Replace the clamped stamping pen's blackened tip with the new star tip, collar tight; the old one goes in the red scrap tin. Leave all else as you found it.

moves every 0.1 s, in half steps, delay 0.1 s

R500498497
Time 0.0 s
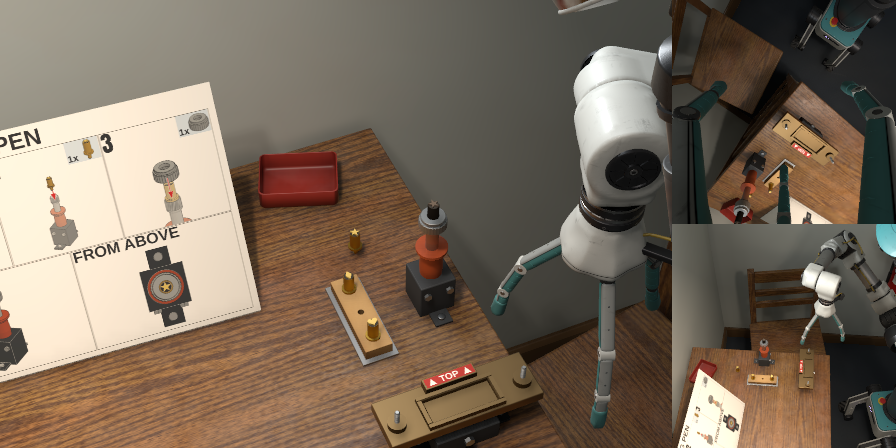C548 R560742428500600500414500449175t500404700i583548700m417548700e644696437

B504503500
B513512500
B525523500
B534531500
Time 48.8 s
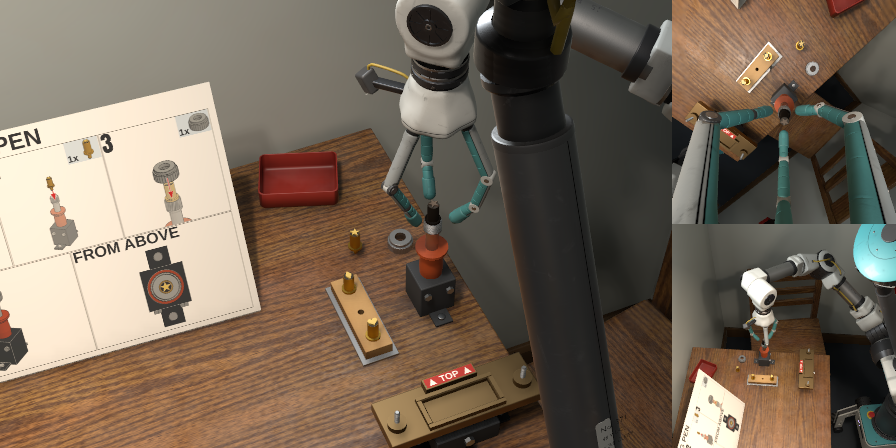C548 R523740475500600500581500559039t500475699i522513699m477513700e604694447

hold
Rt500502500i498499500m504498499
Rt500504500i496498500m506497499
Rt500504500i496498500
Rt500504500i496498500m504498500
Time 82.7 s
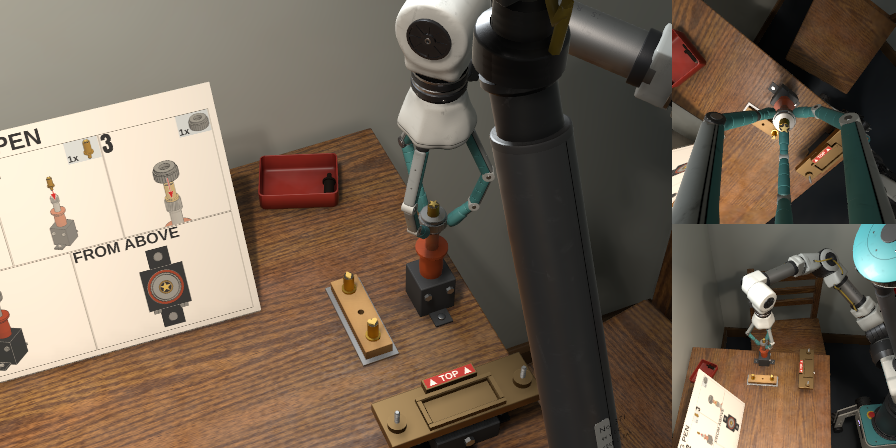C548 R523744475500600500520500402028t500480699i518511699m483510699e605692445

R502498497500634500500e497508508
R501496496500634500500
R501498496500634500500e497504505
R500496497500634500500e495508507
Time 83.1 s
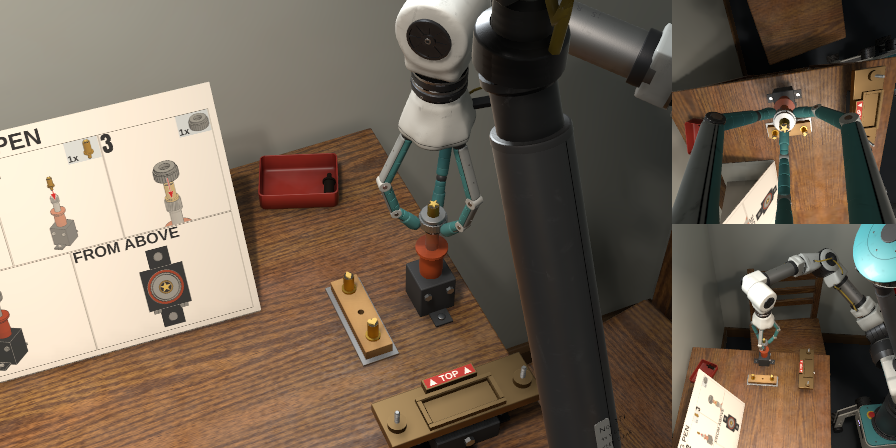C548 R523744475500600500451500413028t500480699i518511699m482510699e606692445

R500498497500634500500
R500498497500634500500e497506505
R500496497500634500500t500511497m513490495
R500498497500626500500
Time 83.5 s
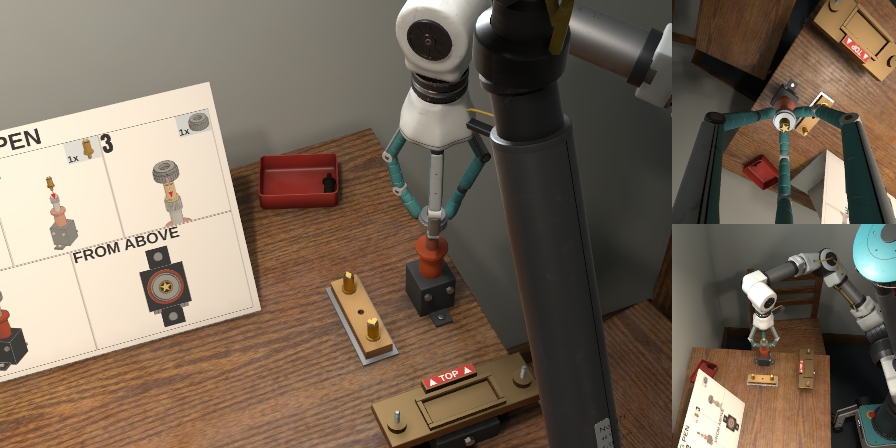C548 R523744475500600500403500475028t500480699i519511699m483511699e606692445

R498496496500588500500
R498496496500546500500
hold
hold
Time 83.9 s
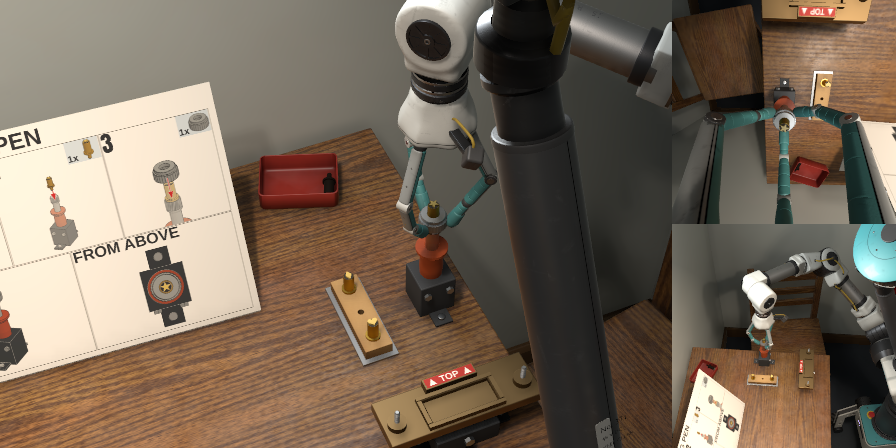C548 R523744475500600500401500514028t500480699i518511699m483510699e605690444

hold
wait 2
R500498497500496500500t500506499i493496498m507495498
R500498497500486500500t500501500i500500501m501500500
R500498497500450500500t500499500i501500500m499501500
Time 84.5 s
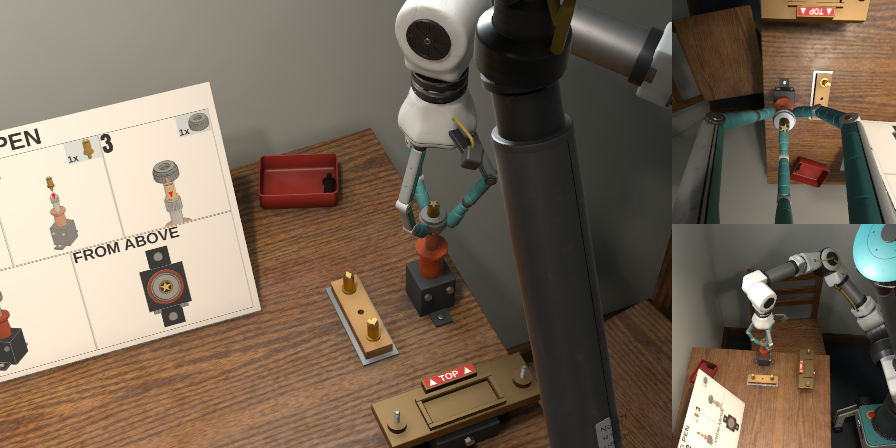C548 R523744475500600500400500509030t500479700i519511700m481510700e605690444

R500498497500410500500t500499500i502501500m499501500
R500498497500380500500t500498499i502501499m499501499
R500498497500368500500t500498500i502501500m498501500
R500496497500366500500t500498500m498501500
